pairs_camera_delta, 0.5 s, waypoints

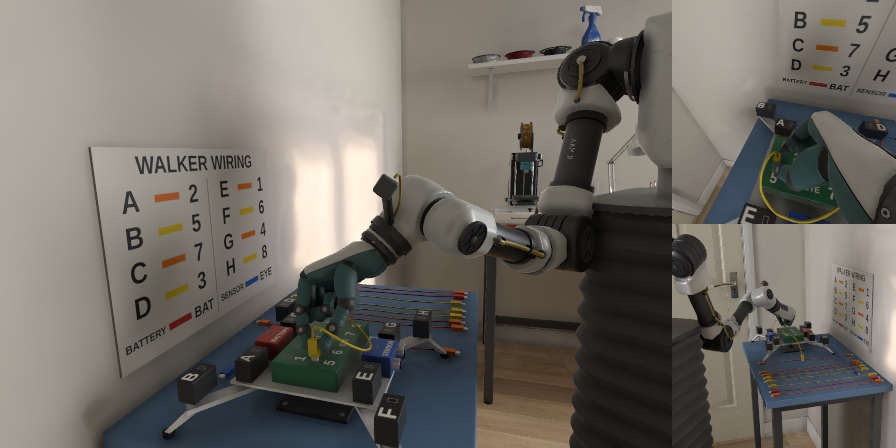R -24 143 494, -19 91 -37, -92 -3 40, 1, tips 16 36 124, 16 58 126, 7 45 63, -10 43 56, -22 42 51. Base. Camera 324, -4 -99 -16

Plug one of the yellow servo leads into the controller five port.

position x=+3 y=+8 z=+1 rotation rx=+0.2 ry=-3.5 rz=+0.0 grip=-1 thumb thumb_x=+4 thumb_y=+34 thumb_z=-17 index index_x=+7 index_y=-33 index_z=-17 middle middle_x=+0 middle_y=+0 middle_z=+0 ring ring_x=+0 ring_y=+0 ring_z=+0 little little_x=+0 little_y=+0 little_z=+0 | base forward=+0 left=+0 turn_left=+0.0
